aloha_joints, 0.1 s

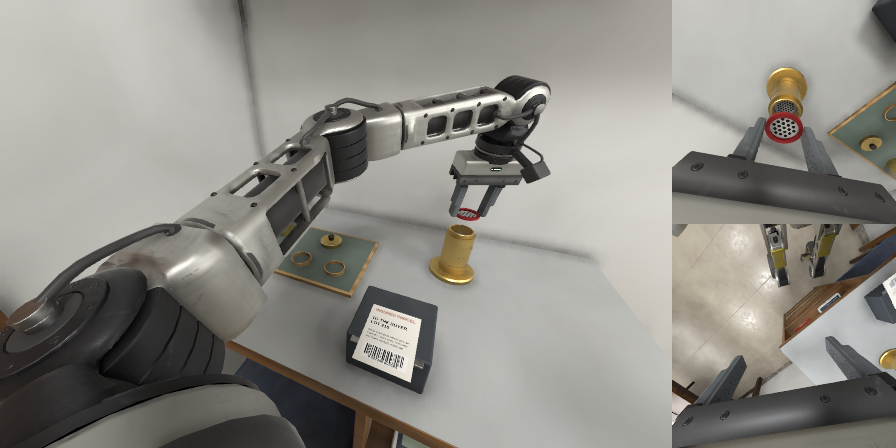R joints 123 41 -73 108 -51 115 -100, 306 -152 302, 0 0 -100, 0 100 0, 110. L joints 106 28 -96 56 -90 97 -102, 597 258 165, 13 16 -98, -78 62 0, 50. Torso joints 389. Base. Head 52 29. Camera 96 71 388, 54 68 -49, 78 -62 0
[1.857, 0.483, -1.673, 0.975, -1.579, 1.697, -1.778, 0.45, 2.147, 0.708, -1.280, 1.880, -0.887, 2.010, -1.741, 1.00, 0.389, 0.000, 0.000, 0.000, 0.899, 0.512]

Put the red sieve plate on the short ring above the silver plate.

[1.844, 0.489, -1.675, 0.988, -1.583, 1.684, -1.770, 0.40, 2.147, 0.707, -1.281, 1.879, -0.887, 2.010, -1.741, 1.00, 0.389, 0.000, 0.000, 0.000, 0.898, 0.512]
